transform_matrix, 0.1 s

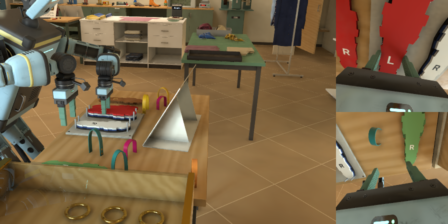R 402 -342 162, 0 1 -100, 1 -100 -1, 76. L 416 71 47, -1 0 -100, 1 -100 0, 58. Base. Camera 902 -1458 636, -11 93 -35, 99 12 2
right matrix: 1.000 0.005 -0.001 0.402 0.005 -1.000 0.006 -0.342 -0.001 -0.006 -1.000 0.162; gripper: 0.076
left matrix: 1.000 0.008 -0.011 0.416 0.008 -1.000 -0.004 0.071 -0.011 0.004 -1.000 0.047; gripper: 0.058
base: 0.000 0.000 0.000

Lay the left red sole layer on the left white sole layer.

left matrix: 1.000 0.010 -0.010 0.416 0.010 -1.000 -0.004 0.071 -0.010 0.004 -1.000 0.041; gripper: 0.045
